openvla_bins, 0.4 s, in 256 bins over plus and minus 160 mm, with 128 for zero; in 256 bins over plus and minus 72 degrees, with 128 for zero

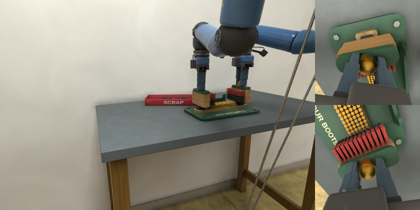R 392 -105 906, 3 97 25, -9 -24 97, 27. L 189 -81 842, 3 97 25, 8 -25 97, 27. Base. Camera 1083, -3 -97 -25

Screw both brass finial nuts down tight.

128 128 128 130 210 148 43 128 128 128 131 210 149 43 128 128 128
